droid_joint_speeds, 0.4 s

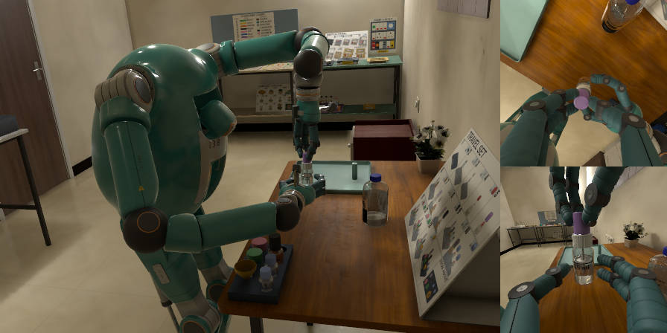R joints 31 43 -39 98 134 -47 -2, 393 -15 140, 1 100 -6, 100 -1 0, 39, tips 0 -28 145, 12 28 147, -12 27 146. L joints 103 37 -79 101 99 -84 -148, 396 -1 214, -5 0 -100, 59 -80 -3, 11, tips 0 14 145, 12 -15 146, -12 -14 147. Torso joints 472. Base. Camera 627 -1092 587, -32 88 -34, 95 31 -8

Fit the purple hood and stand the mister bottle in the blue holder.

[-0.05, 0.17, 0.23, -0.20, 0.20, -0.37, -0.12, 0.64, 0.000, 0.000, 0.000, 0.000, 0.000, 0.000, 0.000, 0.000, 0.000, 0.10, -0.11, 0.07, -0.09, 0.09, -0.08, 0.04, 1.00, 0.000, 0.000, 0.000, 0.000, 0.000, 0.000, 0.000, 0.000, 0.000, -0.001, 0.000, 0.000, 0.000]
